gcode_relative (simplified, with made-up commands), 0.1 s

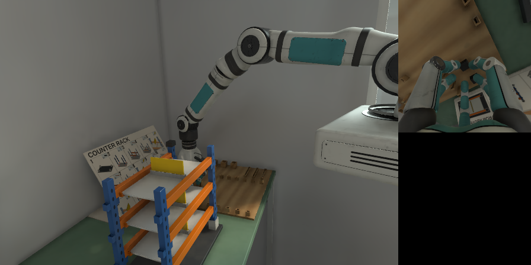R 714 49 891, -2 0 -100, 93 37 -2, 38, tips 0 -27 147, 26 -9 147, 16 22 147, -16 22 147, -26 -8 147. Base. Camera -13 699 1368, 69 -67 -26, -71 -71 -5

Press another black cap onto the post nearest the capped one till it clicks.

G91 G1 X0.3 Y-0.4 Z-1.2 A0.0 B0.0 C0.0 S38.1
